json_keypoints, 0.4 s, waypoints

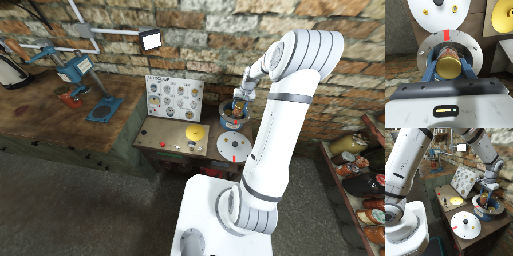R 611 -2 211, 0 0 -100, -2 100 0, 54. Camera -5 165 789, 57 12 -82, 21 -98 0
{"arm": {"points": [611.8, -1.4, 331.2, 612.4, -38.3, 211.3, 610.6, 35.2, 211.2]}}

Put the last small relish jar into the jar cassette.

{"arm": {"points": [611.0, -1.8, 250.8, 611.4, -33.9, 130.8, 609.8, 30.1, 130.8]}}
